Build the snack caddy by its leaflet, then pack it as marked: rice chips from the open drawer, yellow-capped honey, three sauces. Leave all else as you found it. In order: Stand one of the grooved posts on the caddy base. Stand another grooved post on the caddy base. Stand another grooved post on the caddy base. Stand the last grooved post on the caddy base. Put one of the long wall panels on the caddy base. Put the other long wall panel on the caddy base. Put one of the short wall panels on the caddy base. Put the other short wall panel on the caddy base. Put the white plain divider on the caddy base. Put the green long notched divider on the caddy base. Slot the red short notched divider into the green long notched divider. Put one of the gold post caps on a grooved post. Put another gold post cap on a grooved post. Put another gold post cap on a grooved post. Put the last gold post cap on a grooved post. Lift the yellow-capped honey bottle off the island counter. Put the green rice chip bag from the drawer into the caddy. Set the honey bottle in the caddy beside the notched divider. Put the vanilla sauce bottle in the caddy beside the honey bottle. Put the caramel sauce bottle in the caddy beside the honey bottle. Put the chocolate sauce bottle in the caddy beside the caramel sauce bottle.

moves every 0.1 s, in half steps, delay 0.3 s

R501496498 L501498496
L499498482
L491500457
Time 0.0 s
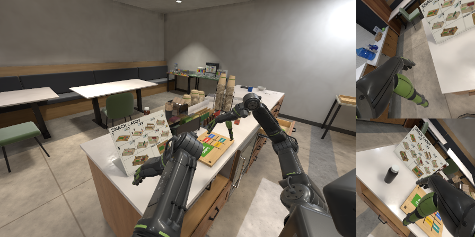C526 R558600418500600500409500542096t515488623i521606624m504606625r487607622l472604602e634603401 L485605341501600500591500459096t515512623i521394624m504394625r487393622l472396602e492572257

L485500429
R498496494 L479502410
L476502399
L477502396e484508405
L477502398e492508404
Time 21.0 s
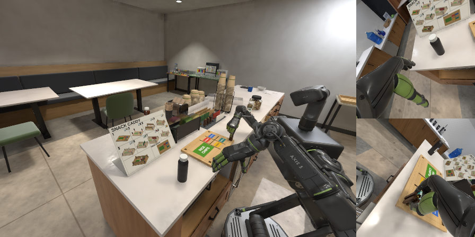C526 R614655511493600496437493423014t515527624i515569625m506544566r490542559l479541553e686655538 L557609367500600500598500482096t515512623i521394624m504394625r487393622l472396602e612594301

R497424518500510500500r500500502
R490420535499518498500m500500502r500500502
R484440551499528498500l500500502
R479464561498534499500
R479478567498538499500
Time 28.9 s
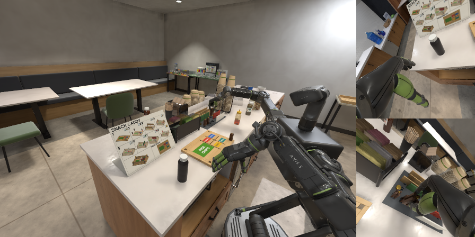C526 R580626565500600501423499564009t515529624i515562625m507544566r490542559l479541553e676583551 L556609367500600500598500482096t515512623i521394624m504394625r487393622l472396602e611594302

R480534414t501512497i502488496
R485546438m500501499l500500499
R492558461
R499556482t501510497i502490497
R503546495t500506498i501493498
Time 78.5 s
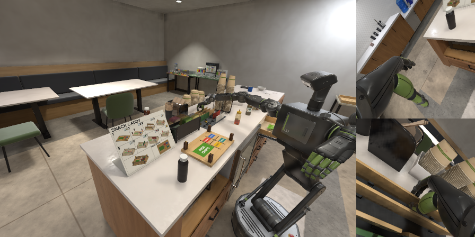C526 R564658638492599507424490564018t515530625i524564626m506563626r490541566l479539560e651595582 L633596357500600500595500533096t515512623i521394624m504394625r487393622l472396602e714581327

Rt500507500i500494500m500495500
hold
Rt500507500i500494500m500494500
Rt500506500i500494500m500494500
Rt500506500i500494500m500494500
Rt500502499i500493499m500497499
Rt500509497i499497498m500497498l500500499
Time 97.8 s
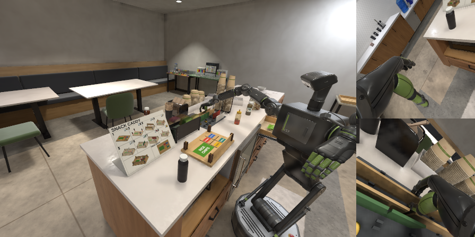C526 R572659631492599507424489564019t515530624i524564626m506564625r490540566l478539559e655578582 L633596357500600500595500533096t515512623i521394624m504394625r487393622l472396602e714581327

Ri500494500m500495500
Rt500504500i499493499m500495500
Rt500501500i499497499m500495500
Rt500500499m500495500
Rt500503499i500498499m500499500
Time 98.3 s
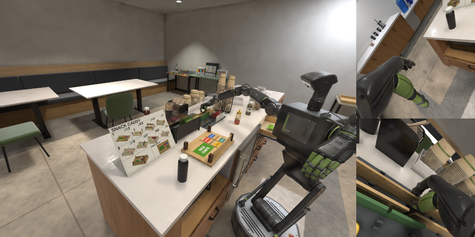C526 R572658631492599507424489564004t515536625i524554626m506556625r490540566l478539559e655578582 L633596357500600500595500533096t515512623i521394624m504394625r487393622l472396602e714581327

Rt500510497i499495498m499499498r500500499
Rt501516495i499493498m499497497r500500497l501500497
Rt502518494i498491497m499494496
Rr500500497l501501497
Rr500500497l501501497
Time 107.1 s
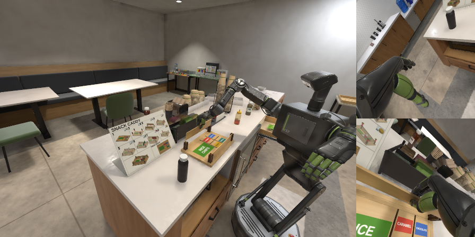C526 R547638509494600506431491572001t516537624i524552625m506554624r490543556l478542551e616558538 L633597357500600500595500533096t515512623i521394624m504394625r487393622l472396602e714581327

hold
Rt502516494
hold
hold
R502504501498498501500
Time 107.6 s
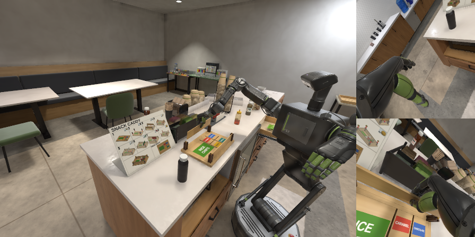C526 R547637509495600505429493570001t516537624i524552625m506554624r490543556l478542551e617557539 L633597357500600500595500533096t515512623i521394624m504394625r487393622l472396602e714581327

R502512501
R501514502498500501500
R501510502
R502506501
R502502501
R502502499
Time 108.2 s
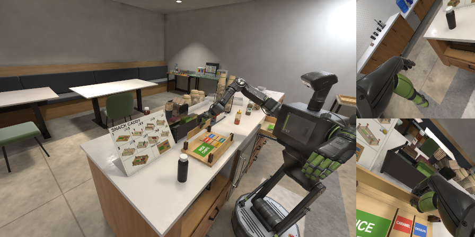C526 R547639509494600504428493569001t516537624i524552625m506554624r490543556l478542551e617559539 L633597357500600500595500533096t515512623i521394624m504394625r487393622l472396602e714581327

R502504501
R502506501
R502510501t501517494
R502510499
R502510499
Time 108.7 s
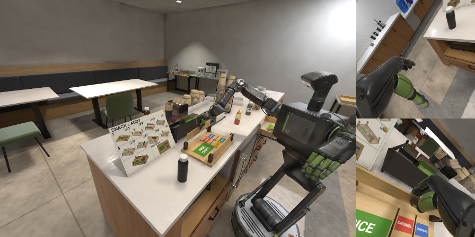C526 R547641509494600504428493569001t516537624i524552625m506554624r490543556l478542551e616559539 L633597357500600500595500533096t515512623i521394624m504394625r487393622l472396602e714581327

hold
hold
R502496501
hold
R502500501
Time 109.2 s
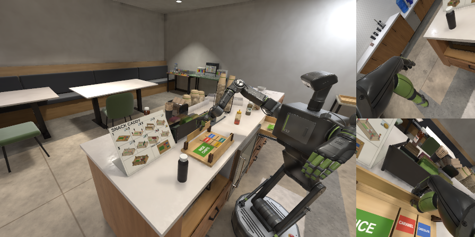C526 R547644509494600504428493569001t515537624i524552625m506554624r490543556l478542551e615560539 L633597357500600500595500533096t515512623i521394624m504394625r487393622l472396602e714581327

R502508501
R501518502
R501530502
R502538499500502500500
R502538499
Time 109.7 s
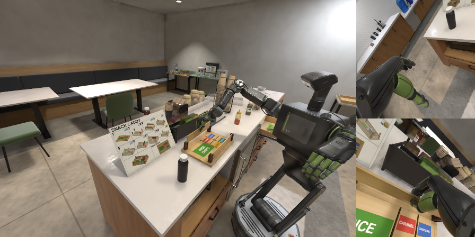C526 R547646509494600504428493569001t515537624i524552625m506554624r490543556l478542551e615561538 L633597357500600500595500533096t515512623i521394624m504394625r487393622l472396602e714581327

R502534501500500500500
R502526501
R502516501
R502508501
hold
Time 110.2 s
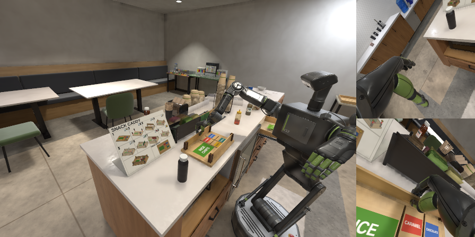C526 R547656509495600504429494570001t515537624i524552625m506554624r490543556l478542551e612566536 L633597357500600500595500533096t515512623i521394624m504394625r487393622l472396602e714581327

hold
Rt500508498i498495498m500497499
R502498501t499500500i500499500m500499500
Rt500498500i500502500m500502500
R502496501t500496500i500504500m500504500
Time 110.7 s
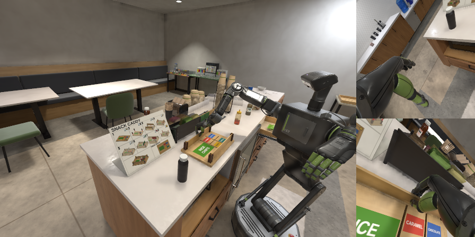C526 R547657509495600504429494570001t515537624i524552625m506554624r490543556l478542551e611567536 L633597357500600500595500533096t515512623i521394624m504394625r487393622l472396602e714581327

R501488502t500492499i501510499m500510500r500499502l500499501
R501474502i500512500r501497503l501498505
R502456501t500496500r500499505l500499504
R508440506i499504500r500499503l501498504
R522430525t500501500i499500500m501501500r500501505l500499504
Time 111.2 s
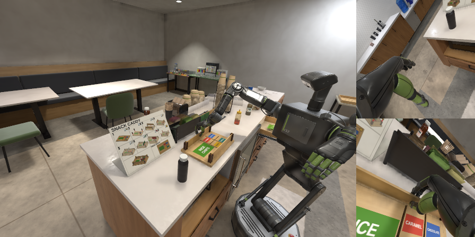C526 R547653509495600504429494570020t515528624i525563625m506563625r490541558l478540553e612565536 L633597357500600500595500533096t515512623i521394624m504394625r487393622l472396602e714581327

R536428550r500499505l501499504
R551444572502498499500t500501500r500499505l500501503
R559464585l501500502
R557476591500498500500
R550480596502498501500
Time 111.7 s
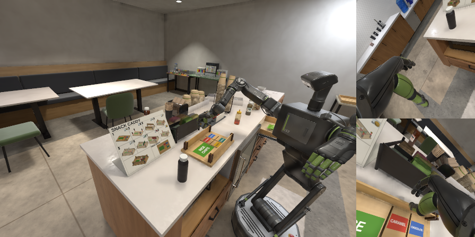C526 R554638518494600504428493569021t515529624i523564625m507565625r490540565l479539559e623558550 L633597357500600500595500533096t515512623i521394624m504394625r487393622l472396602e714581327

R538488599502498501500
R528494600502498499500e573584582
R518498580502498499500e558602566
R511500557e536610543
R507498544502498501500e523644528
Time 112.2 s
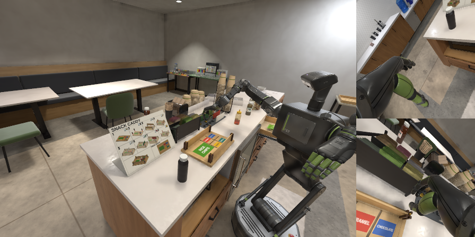C526 R566633547493600505426492567021t515529624i523564625m507565625r490540566l479539560e645571575 L633597357500600500595500533096t515512623i521394624m504394625r487393622l472396602e714581327

R508500541e515658508
R511500555502500499500
R508498581502498499500
R501500600502498501500
R481500604
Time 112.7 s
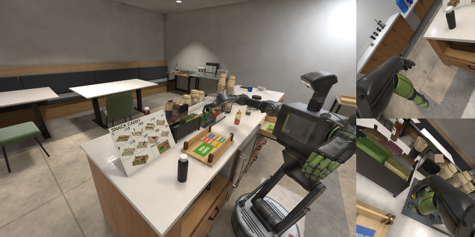C526 R568634561493600505425491566021t515529624i523564625m507565625r490540566l479539560e651608581 L633597357500600500595500533096t515512623i521394624m504394625r487393622l472396602e713581327

R461498598502500501500
R446498592e488456508
R447508579502498501500
R459530558
R475548535
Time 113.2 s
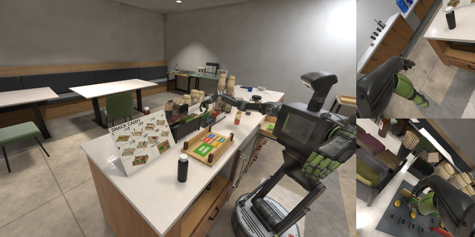C526 R560635585493600505424491565021t515529624i523564625m507565625r490540566l479539560e654614581 L633596357500600500595500533096t515512623i521394624m504394625r487393622l472396602e713581327

R488550516
R497542503
R501530498
R503516497
hold
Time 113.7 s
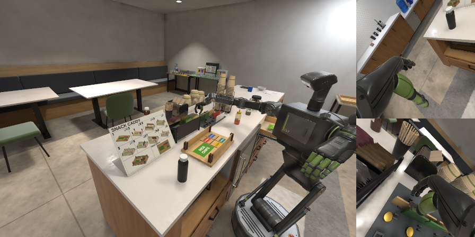C526 R554647595493600506424490564021t515529624i523564625m507565625r490540566l479539560e652612580 L633597357500600500595500533096t515512623i521394624m504394625r487393622l472396602e713581327

hold
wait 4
R503494497
hold
hold
hold
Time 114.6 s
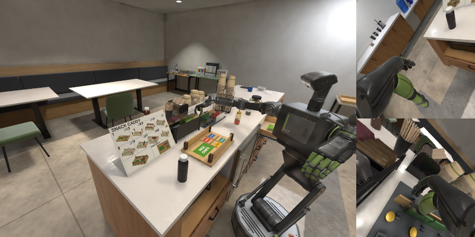C526 R554649594492599506424490564021t515529624i523564625m507565625r490540566l479539560e653614580 L633597357500600500595500533096t515512623i521394624m504394625r487393622l472396602e713581327

R502516499
R502534499
R502536499
R502530499
R504520501501502502500
R504512501
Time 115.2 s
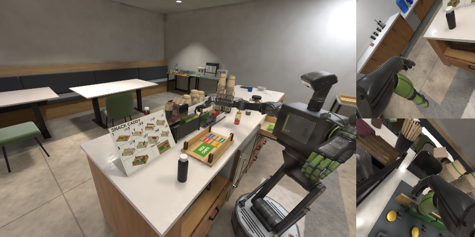C526 R554655594492600506424490564021t515529624i523564625m507565625r490540566l479539560e653616580 L633597357500600500595500533096t515512623i521394624m504394625r487393622l472396602e713581327

R502504499
hold
hold
hold
Rt500505500i500496500m500496500
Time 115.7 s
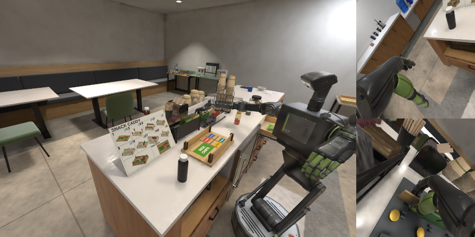C526 R554658595492599507425489565021t515529624i523564625m507565625r490540566l479539560e653618579 L633597357500600500595500533096t515512623i521394624m504394625r487393622l472396602e713581327

hold
Ri500496500m500496500
Rt500504500i500496500m500496500
Rt500504500i500496500m500496500
Rt500504500i500496500m500496500
Rt500504500i500496500m500495500
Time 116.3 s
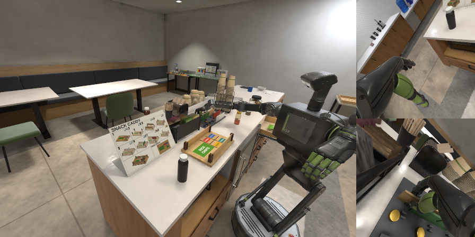C526 R554658595492599507425489565010t515535624i523559625m507560625r490540566l479539560e653618579 L633597357500600500595500533096t515512623i521394624m504394625r487393622l472396602e713581327

Rt500504500i500496500m500496500
Rt500499500i500499500m500495500
Rt501506498i499498499m499498499
Rt501513495i499496498m499496497r500500497l500500498
Rt502518493i499494497m499495496
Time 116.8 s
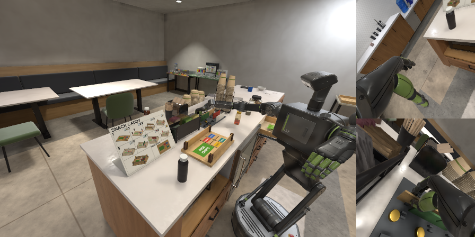C526 R554658595492599507425489565004t515536625i524555626m507555626r490540566l479539560e653618579 L633597357500600500595500533096t515512623i521394624m504394625r487393622l472396602e713581327

Rt502516494i499493497r500500497l501500497
Rm500493497r500500497l501501497
Rr500500497
Rt501514495r500500497l500500498
Rr500500497l500500498
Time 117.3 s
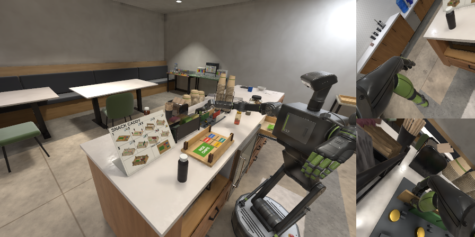C526 R554658595492599507425489565001t515539624i524555625m506555625r490540563l479539556e653618579 L633597357500600500595500533096t515512623i521394624m504394625r487393622l472396602e713581327

hold
R504494499r500501497l500501498
R504490499
R503476497e500480506
R501452498r500501499l500501499e496472507
R504424499
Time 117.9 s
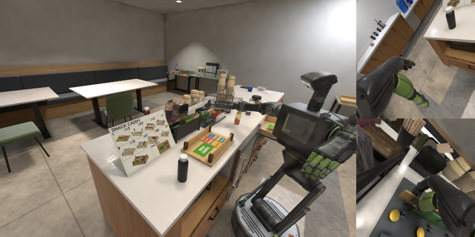C526 R554657595492599506425490565001t515539624i524555625m507555625r490540557l479540552e653618579 L633597357500600500595500533096t515512623i521394624m504394625r487393622l472396602e713581327

R505404496
R519404486m499493496r499501499l500501499
R545418468
R570442454
R584462445
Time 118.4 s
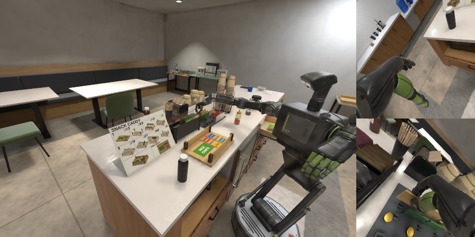C526 R556636592491599507425489565001t515539624i524555625m507555625r490542556l478542551e653611581 L633597357500600500595500533096t515512623i521394624m504394625r487393622l472396602e713581327

R583478437501496498500
R577484429501490498500
R559488417499482498500
R535494408499472498500e508508498
R517498403499466496500
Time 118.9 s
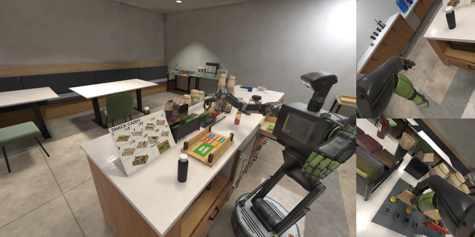C526 R575628578491599507422488562001t515539624i524555625m507555625r490542556l478542551e660624579 L633596357500600500595500533096t515512623i521394624m504394625r487393622l472396602e713581327

R508498403499462498500
R505500407499462498500
R505500407499464498500
R505498407498464501500
R507498406498462501500
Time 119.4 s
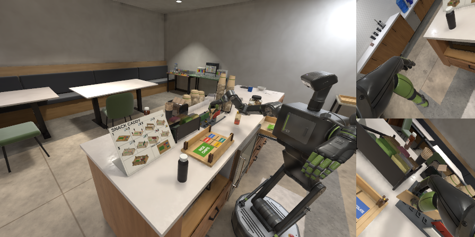C526 R580628553490599504407489536001t515539624i524555625m507555625r490542556l478542551e659624579 L633597357500600500595500533096t515512623i521394624m504394625r487393622l472396602e713581327

R507498406499462498500e480460508
R505498407499464498500e479446513
R503498407498464501500e478432511
R503498405498462501500
R499498413498466501500
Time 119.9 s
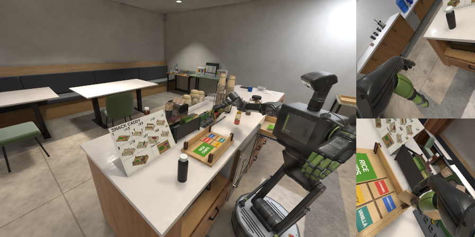C526 R581628527490600501400490502001t515539624i524555625m507555625r490542556l478542551e653614580 L633597357500600500595500533096t515512623i521394624m504394625r487393622l472396602e713581327

R492496425498472501500e483336491
R486496433498476501500e474358470
R475500426498474499500e458384450
R461498414496472501500
R453498406496470501500
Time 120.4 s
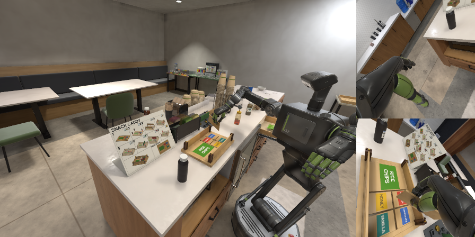C526 R579628505491600499404491473001t515539624i524555625m507555625r490542556l478542551e647577578 L633596357500600500595500533096t515512623i521394624m504394625r487393622l472396602e713581327

R450496402498470501500
R448496405498470501500
R450496404498470501500
R450496404496470501500
R448496405497470503500
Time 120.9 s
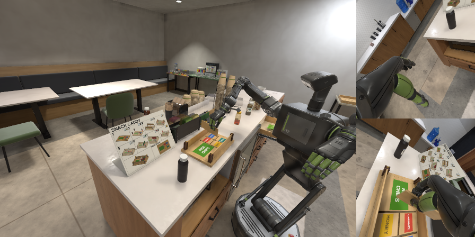C526 R567628480493600496415492448001t515539624i524555625m507555625r490542556l478542551e630557556 L633597357500600500595500533096t515512623i521394624m504394625r487393622l472396602e713581327

R449500409499470502500
R451504413498472501500
R460514431498478501500
R478530461499486502500
R492534486
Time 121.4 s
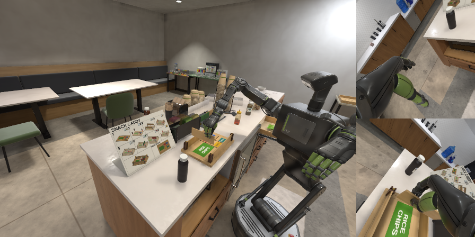C526 R553629455495600494432492427001t515539624i524555625m507555625r490542556l478542551e614560535 L633597357500600500595500533096t515512623i521394624m504394625r487393622l472396602e714581327

R498524499
R499512504
R501504504498500501500
hold
hold
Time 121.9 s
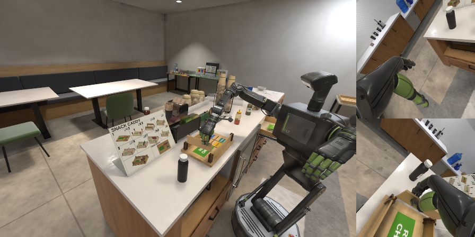C526 R550636449494600493437491423001t515539624i524555625m507555625r490542556l478542551e610566530 L633597357500600500595500533096t515512623i521394624m504394625r487393622l472396602e714581327

hold
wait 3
R501498504
hold
R501498504
hold
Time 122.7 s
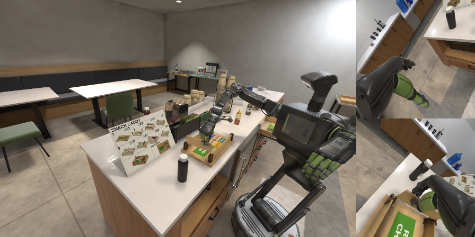C526 R550636449494600492437491423001t515539624i524555625m507555625r490542556l478542551e610566531 L633597357500600500595500533096t515512623i521394624m504394625r487393622l472396602e714581327

hold
hold
R504500501506502506500
R506504498514504510500
R506506498511502507500
R504508501503500503500
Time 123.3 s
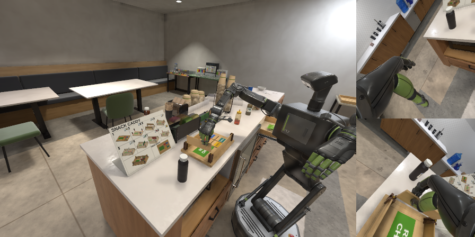C526 R550636450494600493437491423001t515539624i524555625m507555625r490542556l478542551e610565530 L633597357500600500595500533096t515512623i521394624m504394625r487393622l472396602e714581327

R503506503m499492496r500501500
R501504504
R501504502
R502506501
R502506501
